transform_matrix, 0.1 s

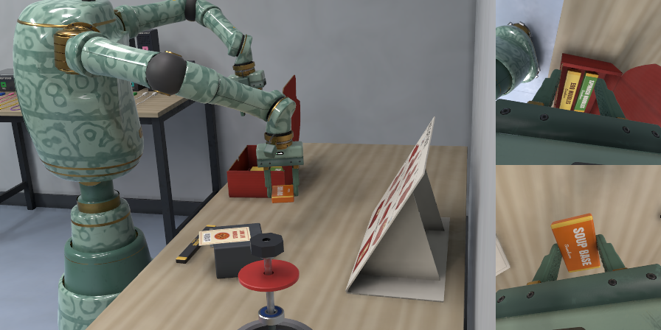R 526 -339 106, 2 1 -100, -99 10 -2, 53. L 483 182 190, 12 -3 -99, 96 -25 12, 54. Base. Camera 412 -1878 686, 2 95 -31, 100 -4 -7
right matrix: -0.103 -0.995 0.016 0.526 -0.995 0.103 0.008 -0.339 -0.009 -0.015 -1.000 0.106; gripper: 0.053
left matrix: 0.252 0.960 0.120 0.483 0.968 -0.250 -0.026 0.182 0.005 0.122 -0.992 0.190; gripper: 0.054
base: 0.000 0.000 0.000

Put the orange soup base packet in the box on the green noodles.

right matrix: -0.131 -0.991 0.004 0.494 -0.991 0.131 0.009 -0.297 -0.009 -0.003 -1.000 0.121; gripper: 0.051
left matrix: 0.252 0.960 0.120 0.483 0.968 -0.250 -0.026 0.182 0.005 0.123 -0.992 0.190
